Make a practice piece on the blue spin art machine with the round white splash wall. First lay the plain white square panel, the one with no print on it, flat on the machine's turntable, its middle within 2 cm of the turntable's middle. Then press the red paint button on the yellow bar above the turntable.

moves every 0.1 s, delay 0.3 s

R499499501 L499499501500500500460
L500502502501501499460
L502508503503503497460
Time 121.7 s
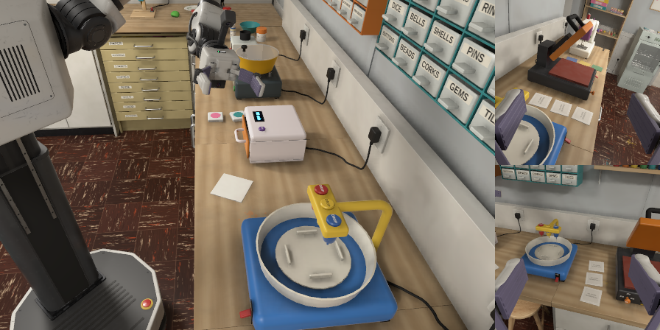C539 R415561288594507532533490406096e298519293 L497576397533507406408481466096e474521509

L505516507506506495460
L508525510509509492460
L508531514511511490460
L505533516512512489469
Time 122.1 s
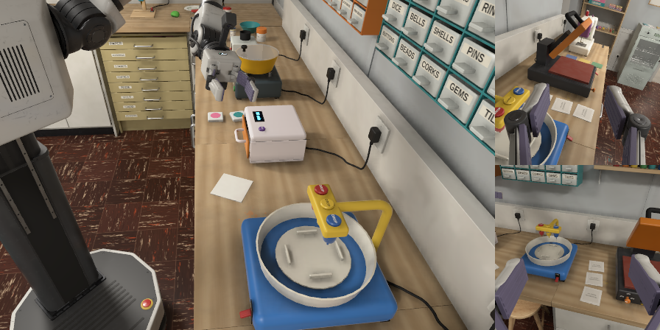C539 R415561288594507532533491406096e298518293 L498578397531509405407484468047e475523509

L503534518513511489500
R498499501 L501534518513509489500
L501534518514507489500
L500534517514506488500
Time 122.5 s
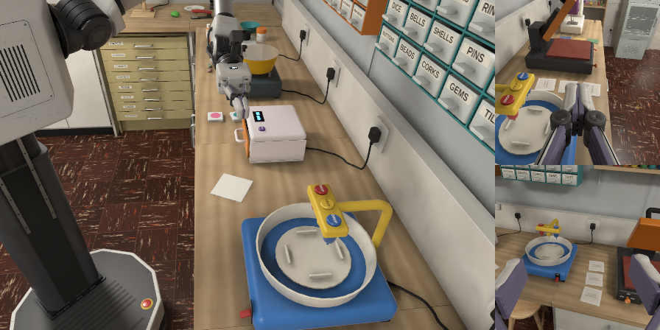C539 R415561288594507532533490406096e298518293 L501590403518519404402501482000e475535518

L500535517514505487500
L498535517514504486500
L497535517515504486500
L495534517515503486500e496518507
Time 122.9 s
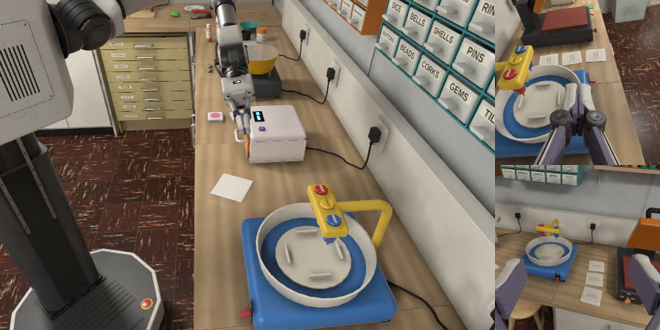C539 R415561288594507532533490406096e298519293 L502605409514534407402520493000e474548526

L495534517514502486500e497516506
L495532517513501486500e498513503
L494532517513501485500e500508501
L494531518514500485500e501504499
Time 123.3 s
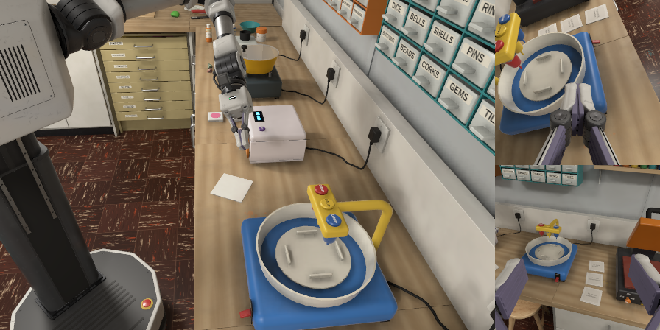C539 R415561288594507532533491406096e298518293 L501620416518548414408539503000e472557530

L494530519513500484500e501505499
L493529520512500484500e503502497
L492528522511499484500e502504498
L491526524511499484500e504501496
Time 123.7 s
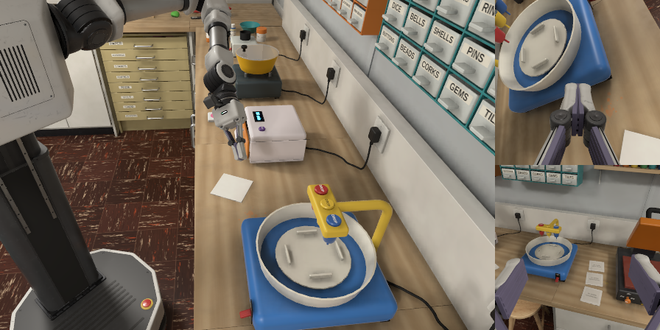C539 R415561288594507532533491406096e298519293 L500633422528557423418556511000e471563531

L491525526511500483500
L490525528511501483500
L490525530511500483500
L489525533511500483500
